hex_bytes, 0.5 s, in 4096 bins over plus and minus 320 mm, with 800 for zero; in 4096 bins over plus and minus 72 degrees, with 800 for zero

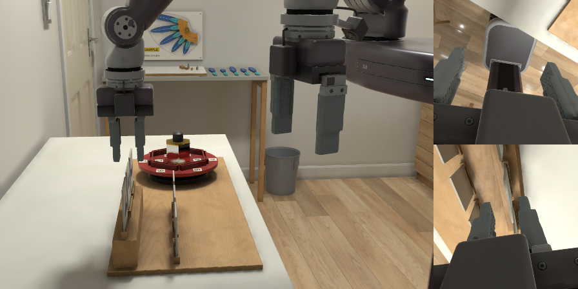R -157 273 868, 1 100 -1, -99 1 -11, 31. L 114 170 634, 0 100 0, -41 0 91, 94. Base. Camera 444, 0 28 96, 100 -1 0

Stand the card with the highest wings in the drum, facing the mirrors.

7E28178E6800800800BED800800800800800800000800800800
